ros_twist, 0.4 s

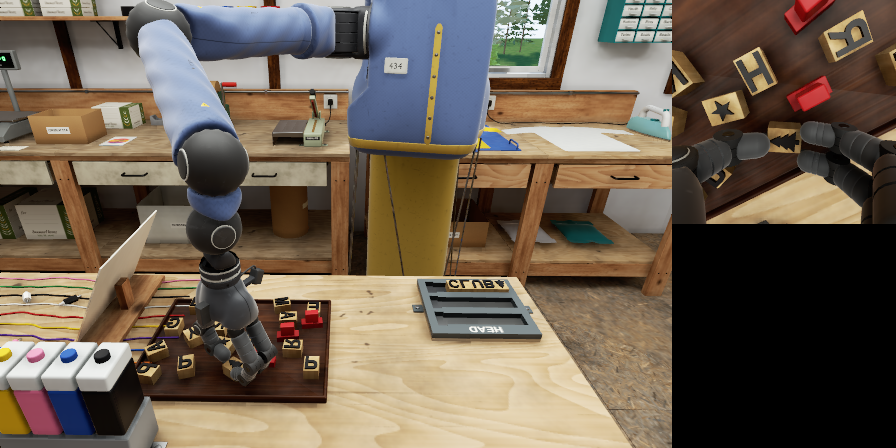R 898 -209 27, 0 0 -100, 35 94 0, 26, tips 0 -25 159, 15 24 160, -15 24 160. Base. Camera 1360 93 554, -87 -23 -44, -25 97 0

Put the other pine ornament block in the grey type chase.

twist: {linear: {x: 0.000, y: 0.001, z: 0.068}, angular: {x: 0.00, y: 0.00, z: 0.00}}
gripper: {position: 0.011}
thumb: {thumb_x: 0.000, thumb_y: 0.003, thumb_z: -0.002}
index: {index_x: 0.000, index_y: -0.003, index_z: 0.001}
middle: {middle_x: 0.000, middle_y: -0.002, middle_z: -0.001}
cmd_vel: {linear: {x: 0.000, y: 0.000}, angular: {z: 0.000}}
